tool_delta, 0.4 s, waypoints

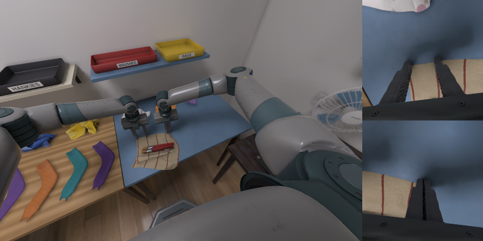R -82 637 455, 0 100 0, 96 0 27, 2. L -244 635 417, 0 100 0, 95 0 32, 46. Base. Head -23 49. Camera 650, 0 76 65, 100 0 0

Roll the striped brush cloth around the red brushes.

R500500501499500499498 L500500502500500501496
